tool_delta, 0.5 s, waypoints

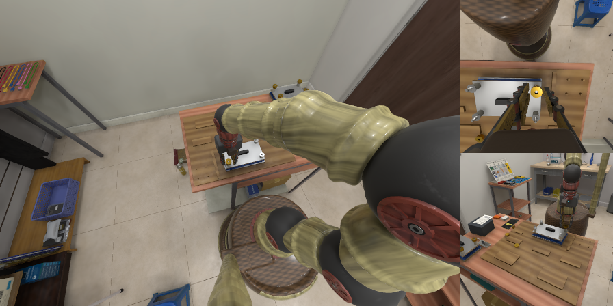R -5 650 315, 0 100 0, -95 0 -32, 33. Camera 755, 0 88 47, 100 0 0

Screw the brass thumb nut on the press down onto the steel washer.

R500501500501500500485
